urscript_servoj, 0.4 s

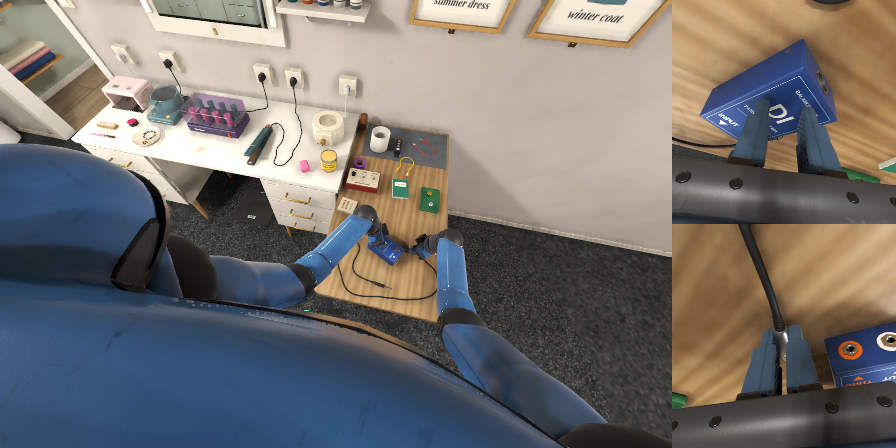R joints -4 21 51 17 -62 -65, 567 -122 744, 17 28 -95, -88 47 -2, 11. L joints -17 15 67 17 -66 -50, 534 14 781, 18 -34 -92, 88 47 0, 29. Torso joints 748. Base. Camera 85 25 1656, 45 18 -87, 38 -93 0
servoj([-0.0698, 0.3615, 0.8973, 0.3053, -1.0850, -1.1285]) # right
rq_move(224) # right
servoj([-0.2938, 0.2555, 1.1635, 0.3032, -1.1555, -0.8753]) # left
rq_move(177) # left
set_torso([0.748])
set_base([0.000, 0.000, 0.0000])

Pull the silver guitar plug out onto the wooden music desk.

servoj([-0.1081, 0.4466, 0.7300, 0.3167, -1.0056, -1.0905]) # right
rq_move(181) # right
servoj([-0.2941, 0.2730, 1.0882, 0.3084, -1.1092, -0.8933]) # left
rq_move(176) # left
set_torso([0.747])
set_base([0.000, 0.000, -0.0003])
